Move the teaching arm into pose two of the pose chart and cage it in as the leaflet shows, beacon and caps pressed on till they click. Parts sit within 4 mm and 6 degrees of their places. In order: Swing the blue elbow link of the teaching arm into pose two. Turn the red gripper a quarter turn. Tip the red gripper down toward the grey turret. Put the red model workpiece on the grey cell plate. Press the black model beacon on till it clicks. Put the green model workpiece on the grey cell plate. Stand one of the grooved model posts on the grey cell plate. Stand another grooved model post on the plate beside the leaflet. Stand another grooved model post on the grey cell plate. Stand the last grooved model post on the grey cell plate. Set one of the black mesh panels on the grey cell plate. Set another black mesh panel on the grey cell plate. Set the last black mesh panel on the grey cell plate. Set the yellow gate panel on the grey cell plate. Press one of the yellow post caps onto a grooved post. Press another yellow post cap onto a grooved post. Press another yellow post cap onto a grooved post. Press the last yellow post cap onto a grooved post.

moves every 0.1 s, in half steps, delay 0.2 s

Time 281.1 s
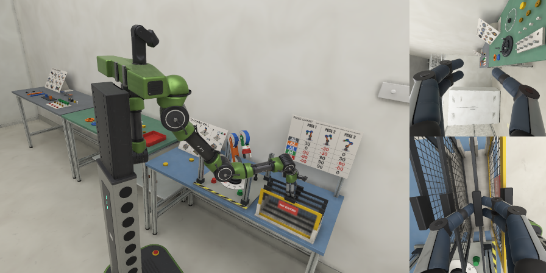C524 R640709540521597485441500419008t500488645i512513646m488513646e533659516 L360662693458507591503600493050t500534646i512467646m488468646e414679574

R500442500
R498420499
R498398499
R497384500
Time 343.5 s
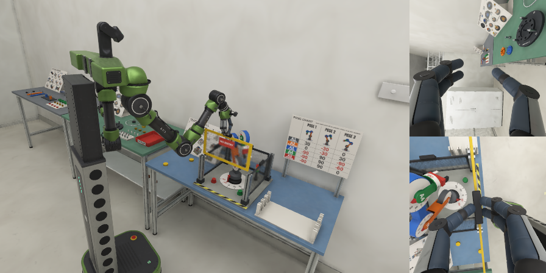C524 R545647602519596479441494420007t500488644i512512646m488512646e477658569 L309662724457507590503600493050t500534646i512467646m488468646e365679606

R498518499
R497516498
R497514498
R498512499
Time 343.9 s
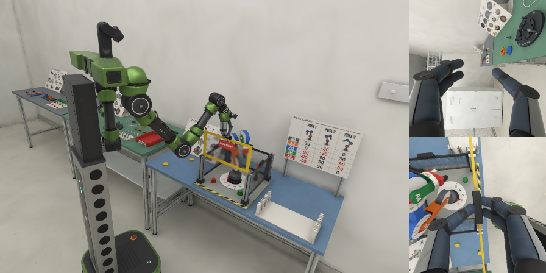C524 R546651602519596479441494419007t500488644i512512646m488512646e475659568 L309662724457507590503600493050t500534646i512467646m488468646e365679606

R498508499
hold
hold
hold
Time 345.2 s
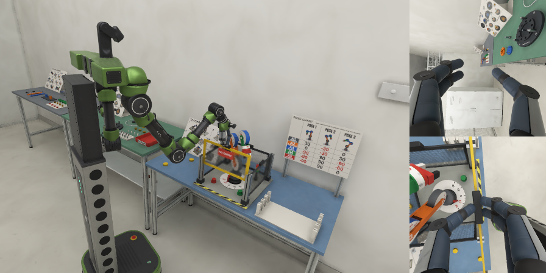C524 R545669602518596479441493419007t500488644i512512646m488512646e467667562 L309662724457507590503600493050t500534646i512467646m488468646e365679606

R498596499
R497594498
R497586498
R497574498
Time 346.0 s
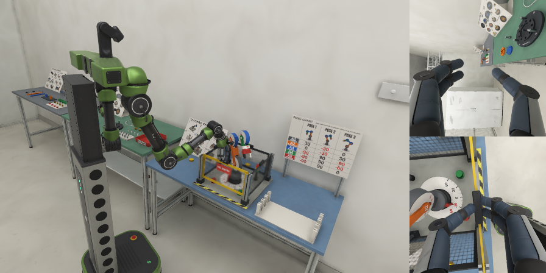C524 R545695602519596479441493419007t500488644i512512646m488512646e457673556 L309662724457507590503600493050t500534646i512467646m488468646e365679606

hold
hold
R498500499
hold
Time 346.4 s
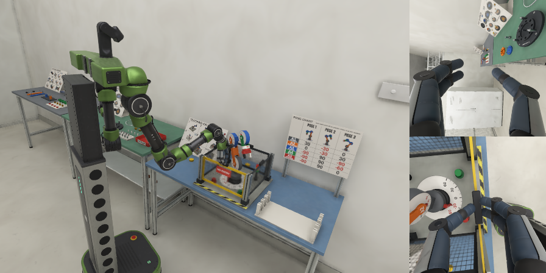C524 R545698602519596479441494419007t500487644i512512646m488512646e456673556 L309662724457507590503600493050t500534646i512467646m488468646e365679606

hold
R498500499t500514494i500485493m500485493
Rt500500501i500499500m500499500
Rt500498500i500501500m500501500
Rt500497500i500503500m500503500
Rt500497499i500503499m500503499
Rt500497500i500503500m500503500
Rt500498500
Ri500502500m500503500
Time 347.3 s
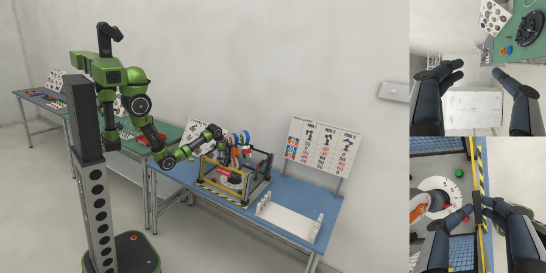C524 R545699602519596479441494419015t500484645i512515646m488515646e456673556 L309662724457507590503600493050t500534646i512467646m488468646e365679606

R496486502t500494500i500507500m500507500
R491466505t500494501
R485440516t500494501
R473418530502498501500i500503501
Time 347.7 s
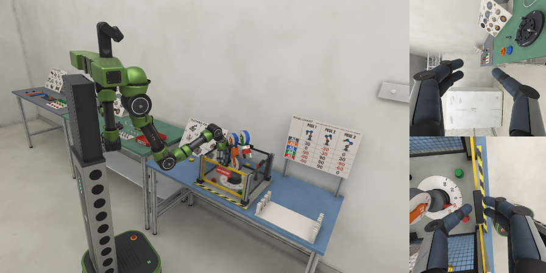C524 R545697602519596479441494419025t500479645i512521646m488521647e456673556 L309662724457507590503600493050t500534646i512467646m488468646e365679606

R459420552502492501500t500492500i500508501m500508500
R439442577502486504500t500487500i500513501m500513500
R423472597502480507500i500512500
R412494607503476510500
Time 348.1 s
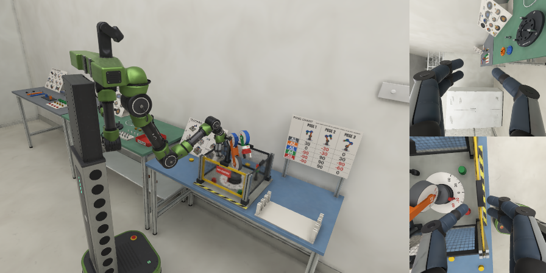C524 R540686609519596480444494417041t500471646i512528647m488528647e458671560 L309662724457507590503600493050t500534646i512467646m488468646e365679606

R408510608503474510500
R405518606503474510500
R402528603504474508500
R400532599504474508500
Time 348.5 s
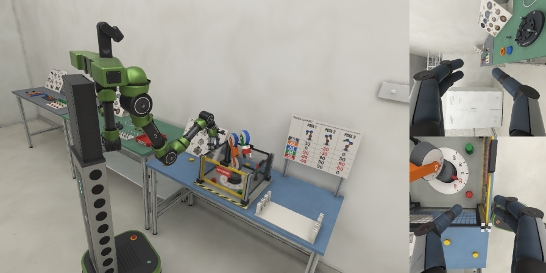C524 R526686627517597483456492411055t500463646i512536647m488535647e455671566 L309662725457507590503600493050t500534646i512467646m488468646e365679606

R395538596503474510500
R395544590503474510500
R393548586503474510500
R392554580503474510500
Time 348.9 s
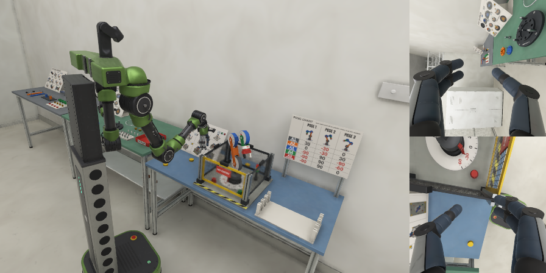C524 R510692643514598487469492405056t500463646i512536647m488535647e450671570 L309662725457507590503600493050t500534646i512467646m488468646e365679606

R390558576503474510500
R390562571504476511500
R391566566505478509500
R389570562505478509500
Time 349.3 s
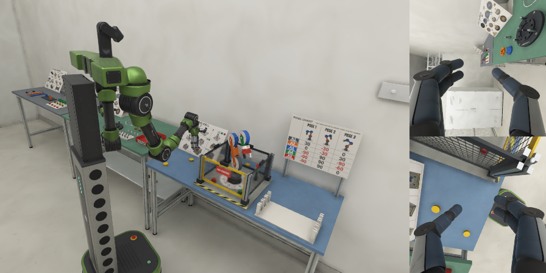C524 R493701656511599489484491402056t500463646i512536647m488536647e445671572 L308662725457507590503600493050t500534646i512467646m488468646e365679606

R390574558505478509500
R389576555505480509500
R389578552505480509500
R389580549504482508500
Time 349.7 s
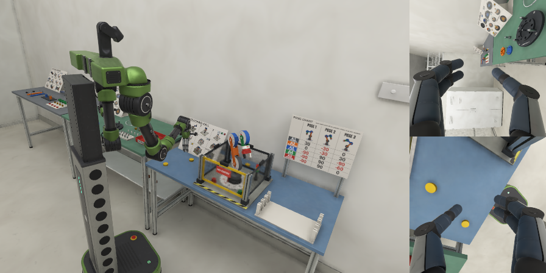C524 R476713666507599492496493400056t500463646i512536647m488536647e440671574 L308662725457507590503600493050t500534646i512467646m488468646e365679606

R389582547505482509500
R390582545505482509500
R390582545507484508500
R390580545508484506500
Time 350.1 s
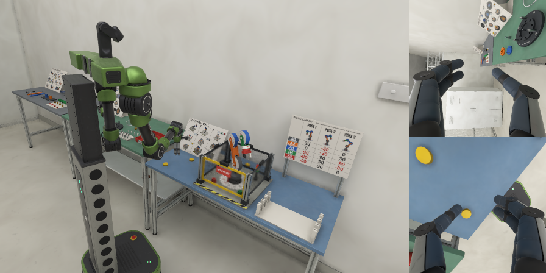C524 R458726675503600495506495400056t500463646i512536647m488536647e435671576 L308662725457507590503600493050t500534646i512467646m488468646e365679606

R398572541509486505500
R416560535507488503500
R439542525506492502500
hold
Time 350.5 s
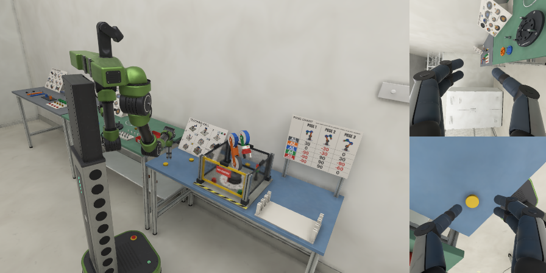C524 R442738682501600498514498401056t500463646i512536647m488536647e431669581 L308662725457507590503600493050t500534646i512467646m488468646e365679606

R483510505
hold
hold
hold
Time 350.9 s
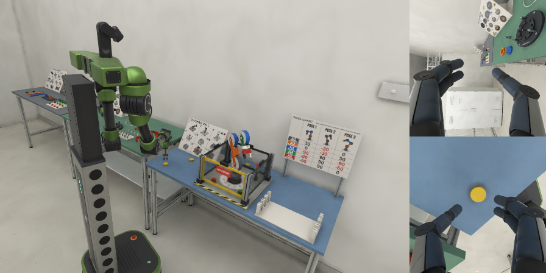C524 R437741684500600500516499401056t500463646i512536647m488536647e430668583 L308662725457507590503600493050t500534646i512467646m488468646e365679606

R502522497502500501500
R504546495
R505562494
R504564495
R501560496
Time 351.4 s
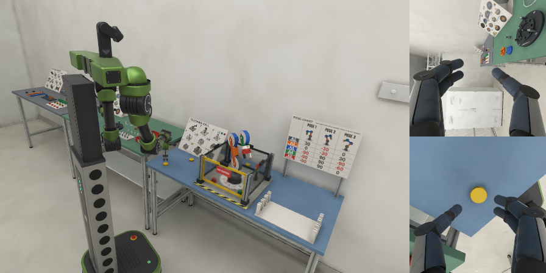C524 R438745684500600500516500401056t500463646i512536647m488536647e431667584 L308662725457507590503600493050t500534646i512467646m488468646e365679606

R500552497
R500536497
hold
hold
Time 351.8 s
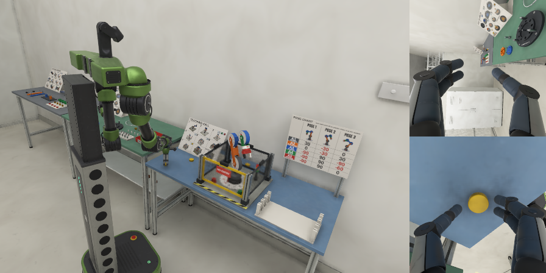C524 R438755684500600500516500401056t500463646i512536647m488536647e431665588 L308662725457507590503600493050t500534646i512467646m488468646e365679606

Rt500504500i500496500m500496500
Rt500505500i500495500m500495500
Rt500505500
Rt500505500i500495500m500495500
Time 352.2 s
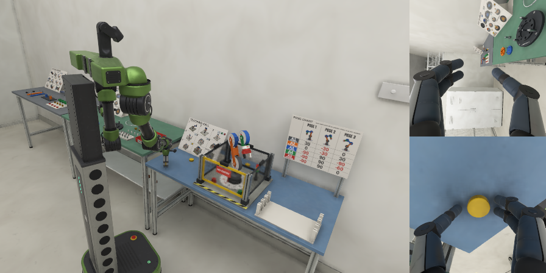C524 R438756684500600500516500401053t500465646i512535647m488534647e431664589 L308662725457507590503600493050t500534646i512467646m488468646e365679606

Rt500505500i500495500m500495500
Rt500505500i500495500m500495500
Rt500505500i500495500m500495500
Rt500505500i500495500m500495500
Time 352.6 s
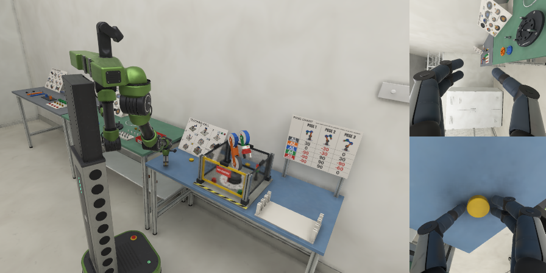C524 R438756684500600500516500401042t500471646i512531647m488529647e431664589 L308662725457507590503600493050t500534646i512467646m488468646e365679606

Rt500505500i500495500m500495500
Rt500501500i500495500m500499500
Ri500498500
Rt500514495i500491497m500490497
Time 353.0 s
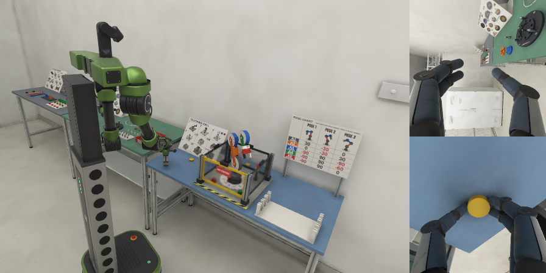C524 R438756684500600500516500401035t500474646i512525647m488525647e431664589 L308662725457507590503600493050t500534646i512467646m488468646e365679606

Rt500527489i500481494m500480493
Rt500535482i500474490m500472489
R500496497i500474490m500472489
R500484497t500531485i500473490
R500468497m500471489
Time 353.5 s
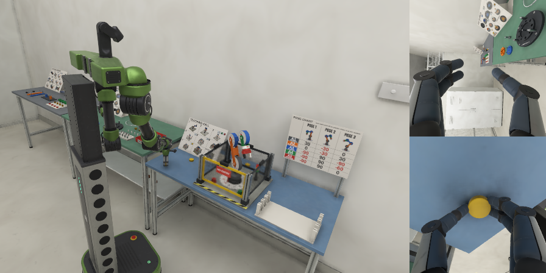C524 R438757684500600500516500401030t500478644i512525646m488525646e431664589 L308662725457507590503600493050t500534646i512467646m488468646e365679606

R498452499i500473489
R498446499
R500458497
hold
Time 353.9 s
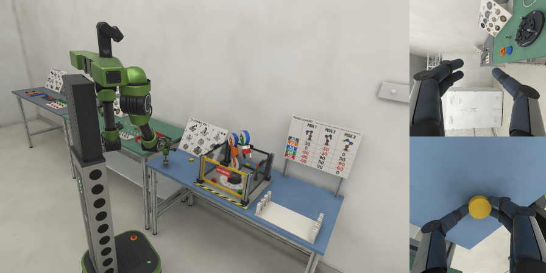C524 R438752684500600500516500401029t500479644i512525646m488525646e431667585 L308662725457507590503600493050t500534646i512467646m488468646e365679606

R500488497
hold
hold
hold
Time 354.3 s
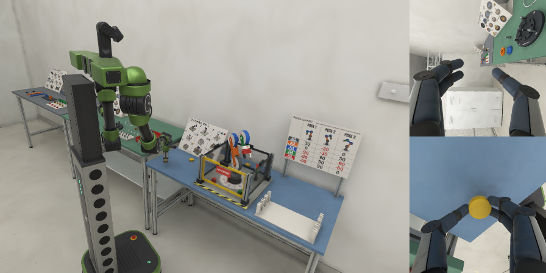C524 R438748684500600500516500401029t500479644i512525646m488525646e431667584 L308662725457507590503600493050t500534646i512467646m488468646e365679606

R510478490
R526458480499502502500
R549436465499504502500
R568424450498506503500
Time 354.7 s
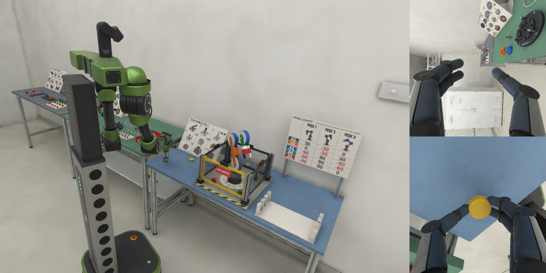C524 R439745683500600500516500401029t500479644i512525646m488525646e431668582 L308662725457507590503600493050t500534646i512467646m488468646e365679606

R583418438
R588416432497506500500t500529487m500471488
R589416430497506500500
R589416427496506499500
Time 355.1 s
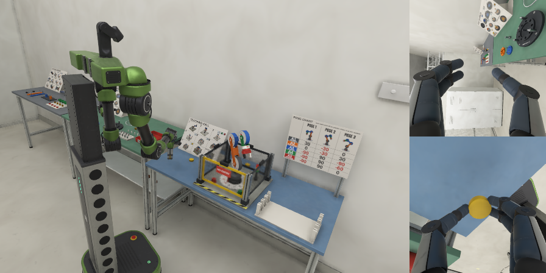C524 R451733675498600499513500401029t500479644i512525646m488525646e434672574 L309662725457507590503600493050t500534646i512467646m488468646e365679606

R589416427497506498500
R587414426497506498500
R587414423498506496500
R587414423498506496500
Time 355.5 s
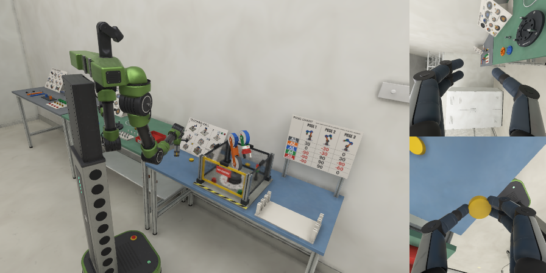C524 R465720664499600498510499400029t500478644i512524646m488525646e437675567 L308662725457507590503600493050t500534646i512467646m488468646e365679606

R587416423498508496500
R587418423498510496500
R590420423498510496500
R590422423498512496500
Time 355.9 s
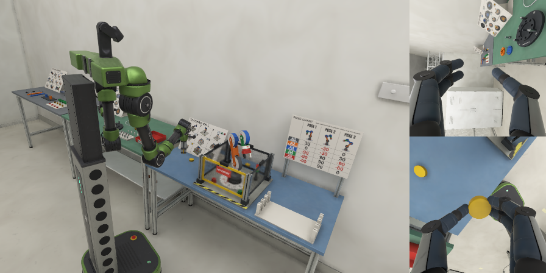C524 R479707652501600498505498400029t500478644i512524646m488524646e439676563 L308662725457507590503600493050t500534646i512467646m488468646e365679606

R592428423498512496500
R595434422498514496500
R600446423498514496500
R600460426500516497500
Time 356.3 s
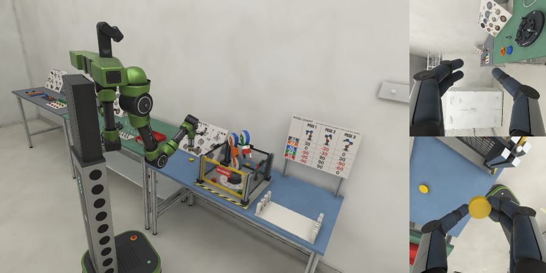C524 R493695640503600498499498400029t500478644i512524646m488524646e444675561 L309662725457507590503600493050t500534646i512467646m488468646e365679606

R581486440501512498500
R561508456501510498500
R534516473
hold
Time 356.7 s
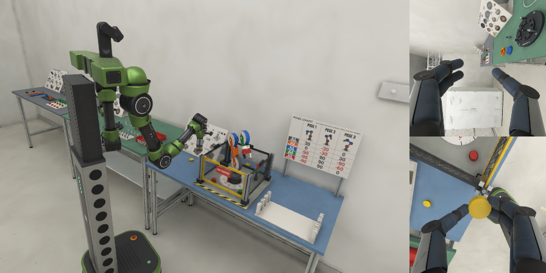C524 R507692630503600498491498400029t500478644i512524646m488524646e449675559 L309662724457507590503600493050t500534646i512467646m488468646e365679606

hold
hold
hold
R500506497
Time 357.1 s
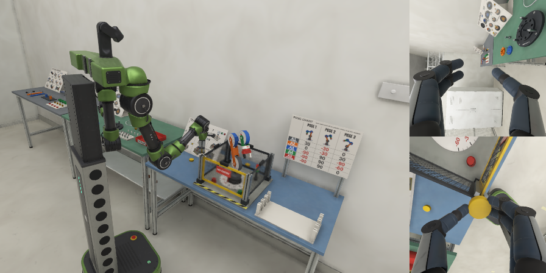C524 R509693628504600498490498401029t500478644i512524646m488524646e449675559 L309662725457507590503600493050t500534646i512467646m488468646e365679606

R500514497498500499500
R500518497
R500518497
R498516499
R498514499
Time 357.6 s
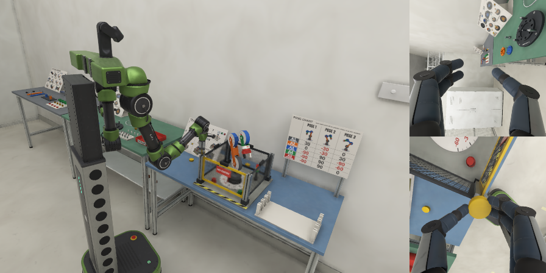C524 R509695628504600497490498401029t500478644i512524646m488524646e448675558 L309662724457507590503600493050t500534646i512467646m488468646e365679606

R498514499
R500512497t500528487i500472488
hold
R500504497
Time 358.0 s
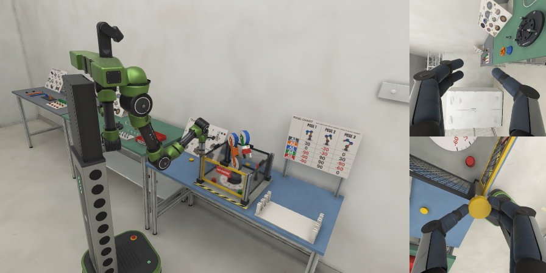C524 R509698628504600497490497401029t500478644i512524646m488524646e448675557 L309662725457507590503600493050t500534646i512467646m488468646e365679606

hold
R498500499
hold
hold
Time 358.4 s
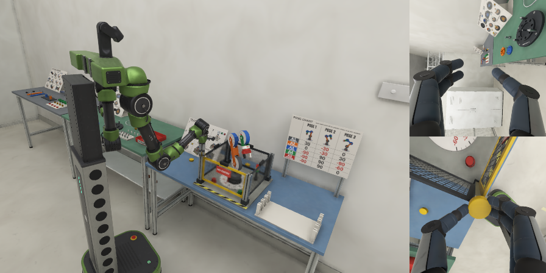C524 R509699628504600497490498401029t500478644i512524646m488524646e447676557 L309662725457507590503600493050t500534646i512467646m488468646e365679606

R498502499
R498508499
R498512499
R500514497
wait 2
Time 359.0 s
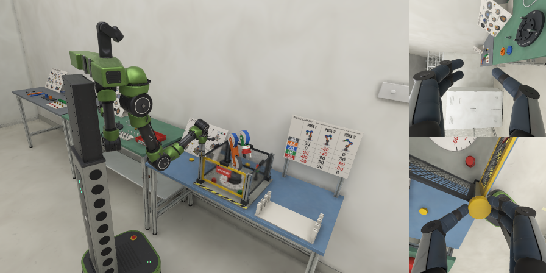C524 R509699628505600497490498401029t500478644i512524646m488524646e447676557 L308662724457507590503600493050t500534646i512467646m488468646e365679606

hold
R498504499
R498498499
R498492499
R500488497
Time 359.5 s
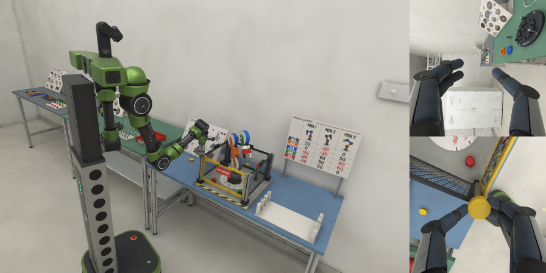C524 R509700628505600497490497401029t500478644i512523645m488524645e447676557 L308662724457507590503600493050t500534646i512467646m488468646e365679606

hold
hold
hold
hold
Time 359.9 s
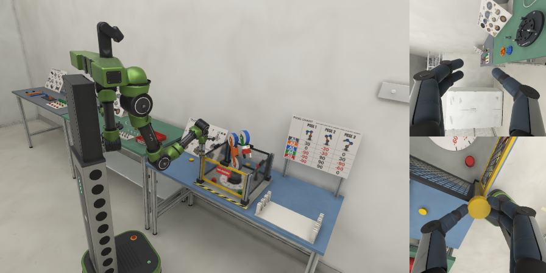C524 R510699628504600497490497401029t500477644i512523645m488524646e447676557 L309662725457507590503600493050t500534646i512467646m488468646e365679606

R498494499
hold
R498496499
R498502499
R498508499t500523492i500480493m500479493
R498508499t500508498i500493498m500492498
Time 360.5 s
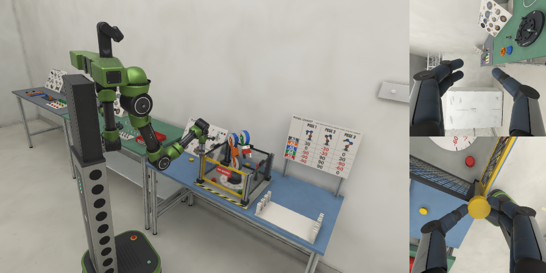C524 R509698628504600497490497401029t500477644i512523645m488524646e447676557 L309662725457507590503600493050t500534646i512467646m488468646e365679606

Rt500499500i500501500m500501500
Rt500498500i500502500m500502500
Rt500497500i500503500m500503500
Rt500497500i500503500m500503500
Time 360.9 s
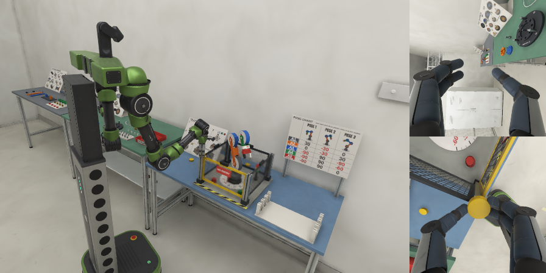C524 R509699628505600497490498401033t500475645i512525646m488525646e447676557 L308662724457507590503600493050t500534646i512467646m488468646e365679606

Ri500503500m500503500
hold
Ri500501500m500501500
hold
